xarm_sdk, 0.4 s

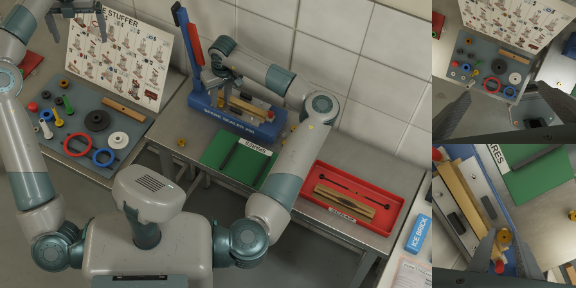R 656 -176 903, 2 4 -100, -43 90 3, 33. L 681 231 1192, 0 0 -100, 0 -100 0, 128. Base. Camera -488 -181 2447, 53 1 -85, 0 -100 -2
right.set_servo_cartesian([656.2, -176.3, 903.4, 178.5, 2.1, -154.8])
right.set_gripper_position(221)
left.set_servo_cartesian([681.1, 231.1, 1192.1, -179.9, 0.1, 0.1])
left.set_gripper_position(850)
base.move(0.0, 0.0, 0.0)

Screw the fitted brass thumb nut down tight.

right.set_servo_cartesian([656.4, -176.1, 903.4, 181.3, 2.1, -93.5])
left.set_servo_cartesian([681.3, 230.8, 1192.1, -179.9, 0.1, 0.1])
base.move(-0.1, -0.1, 0.0)
